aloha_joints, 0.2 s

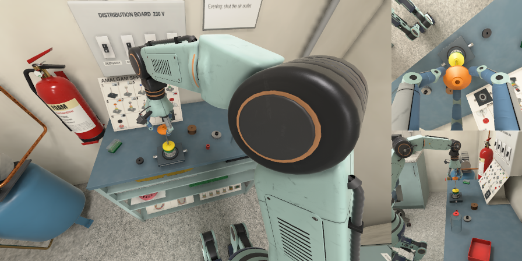R joints -30 16 76 -6 78 4, 452 244 201, 0 1 -100, 89 45 1, 50, tips 0 -32 146, 29 17 146, -28 16 146. Torso joints 161. Base. Head -11 46. Camera 60 194 573, 68 -14 -72, -20 -98 0
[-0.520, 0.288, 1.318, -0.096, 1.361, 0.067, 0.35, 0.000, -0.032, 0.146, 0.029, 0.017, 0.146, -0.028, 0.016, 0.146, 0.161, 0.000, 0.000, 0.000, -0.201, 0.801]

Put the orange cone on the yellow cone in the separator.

[-0.520, 0.290, 1.337, -0.099, 1.339, 0.068, 0.25, 0.000, -0.019, 0.142, 0.013, 0.008, 0.141, -0.012, 0.006, 0.140, 0.161, 0.000, 0.000, 0.000, -0.203, 0.800]
